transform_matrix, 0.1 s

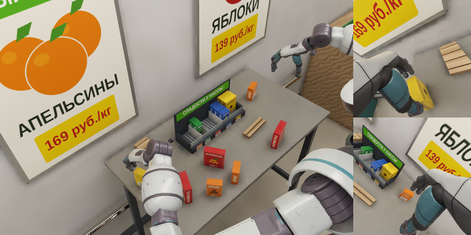R 598 -454 272, 0 0 -100, 96 29 0, 97, tips 21 -1 153, 34 117 155, 9 117 155. L 715 388 115, 1 1 -100, -94 -35 -1, 85, tips 22 -5 153, 34 -111 155, 9 -111 154. Base. Camera -105 829 1338, 55 -44 -70, -66 -75 -5
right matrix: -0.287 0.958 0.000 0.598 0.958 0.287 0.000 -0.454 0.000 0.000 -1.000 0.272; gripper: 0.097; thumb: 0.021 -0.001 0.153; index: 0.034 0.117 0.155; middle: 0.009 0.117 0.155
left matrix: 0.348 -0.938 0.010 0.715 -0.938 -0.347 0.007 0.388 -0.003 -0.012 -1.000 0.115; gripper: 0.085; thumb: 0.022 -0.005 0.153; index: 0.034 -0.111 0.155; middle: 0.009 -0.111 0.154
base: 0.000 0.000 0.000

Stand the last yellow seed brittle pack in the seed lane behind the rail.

right matrix: -0.287 0.958 0.000 0.598 0.958 0.287 0.000 -0.454 0.000 0.000 -1.000 0.273; thumb: 0.022 -0.001 0.153; index: 0.034 0.118 0.155
left matrix: 0.349 -0.937 0.012 0.715 -0.937 -0.348 0.008 0.389 -0.004 -0.014 -1.000 0.102; gripper: 0.064; thumb: 0.022 -0.016 0.153; index: 0.034 -0.100 0.155; middle: 0.009 -0.100 0.154
